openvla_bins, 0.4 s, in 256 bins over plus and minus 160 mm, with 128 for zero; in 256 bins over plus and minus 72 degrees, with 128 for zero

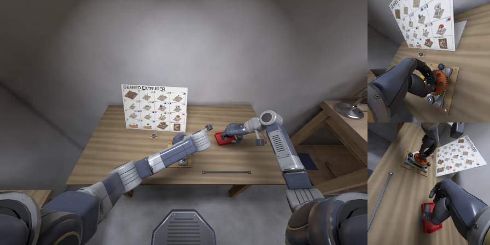R 248 103 708, -1 64 77, -94 -26 21, 11, tips 17 29 107, 18 65 108, 6 44 74, -10 40 66, -21 39 59. L -5 132 715, 1 64 77, 71 54 -45, 22, tips 15 -28 124, 23 -66 125, 6 -63 125, -10 -43 56, -22 -42 51. Base. Head 0 50. Camera 734, 0 -64 -77

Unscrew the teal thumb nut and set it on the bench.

128 128 128 128 128 128 29 128 128 128 128 128 128 128 128 128 128 128 128 128 128 128 128 128 128 128 127 128 18 127 132 129 129 127 128 128 127 128 128 128 128 128 128 128 128 128 128 128 128
